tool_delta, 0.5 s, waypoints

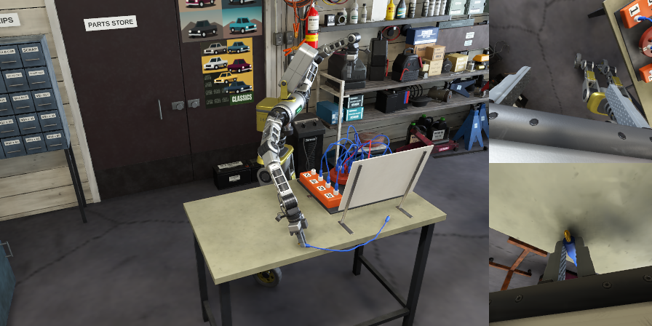R 224 1134 1424, 29 94 -19, 33 9 94, 15. L 629 629 2411, 0 100 0, -42 0 -91, 110. Base. Camera 1151, -2 45 89, 100 4 0

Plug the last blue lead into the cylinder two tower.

R502495485500500499494 L500500500 B500500500
